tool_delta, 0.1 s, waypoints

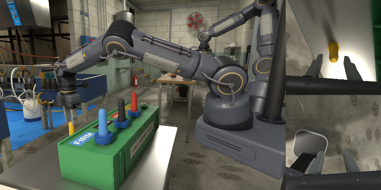R 368 125 1088, 0 100 0, 48 0 88, 42. L -312 284 710, 0 100 0, 77 0 -64, 46. Base. Camera 382, 0 23 97, 100 0 0

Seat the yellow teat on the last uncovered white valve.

R500501500 L499499531500499501500 B500500500
